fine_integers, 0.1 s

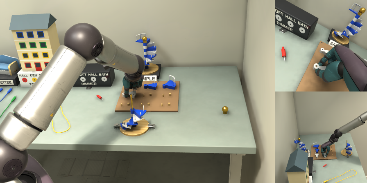R 633 299 824, -12 22 -97, 71 70 7, 0, tips 16 37 124, 17 56 126, 6 44 67, -10 41 59, -21 40 54. Base. Camera -50 -759 1549, 50 71 -50, 79 -61 -8
63332,29931,82402,-11141,-27185,-2306,0,1570,3672,12389,1682,5633,12559,635,4387,6682,-981,4063,5878,-2145,3995,5360,0,0,0

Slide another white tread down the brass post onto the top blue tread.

63349,29955,82896,-11134,-27186,-2303,0,1634,4485,12124,1816,4617,12189,635,4387,6382,-987,4144,5729,-2145,4095,5159,-7,3,0
